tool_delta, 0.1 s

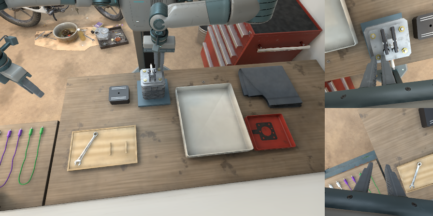R -513 586 355, 0 100 0, 91 0 -41, 33. L -3 627 532, 0 100 0, -100 0 -1, 12. Base. Camera 813, 2 90 44, 100 -2 0

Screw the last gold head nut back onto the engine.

R500500500 L500498502500500530488 B500500500
